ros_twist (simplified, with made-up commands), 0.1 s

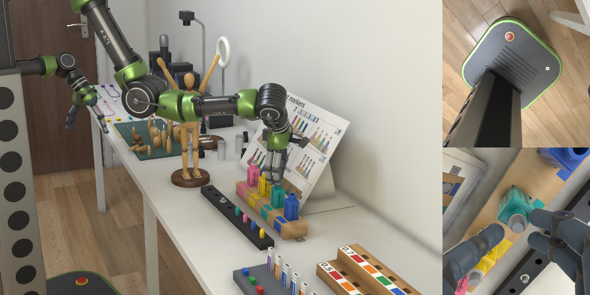R 438 -625 123, -3 -3 -100, -89 -45 4, 20, tips 0 -19 145, 12 18 146, -12 18 147. L 235 159 102, 0 0 -100, 57 -82 0, 126, tips 0 75 145, 12 -74 147, -12 -74 147. Base. Camera -507 -1597 697, 57 74 -34, 79 -61 1

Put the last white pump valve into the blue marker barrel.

right_twist: {linear: {x: -0.001, y: -0.003, z: 0.077}, angular: {x: 0.00, y: 0.00, z: 0.00}}
right_gripper: {position: 0.018}
right_thumb: {thumb_x: 0.000, thumb_y: 0.024, thumb_z: 0.001}
right_index: {index_x: 0.000, index_y: 0.000, index_z: 0.000}
right_middle: {middle_x: 0.000, middle_y: -0.012, middle_z: 0.000}
left_twist: {linear: {x: 0.000, y: 0.000, z: 0.000}, angular: {x: 0.00, y: 0.00, z: 0.00}}
left_gripper: {position: 0.126}
left_thumb: {thumb_x: 0.000, thumb_y: 0.000, thumb_z: 0.000}
left_index: {index_x: 0.000, index_y: 0.000, index_z: 0.000}
left_middle: {middle_x: 0.000, middle_y: 0.000, middle_z: 0.000}
cmd_vel: {linear: {x: 0.000, y: 0.000}, angular: {z: 0.00}}
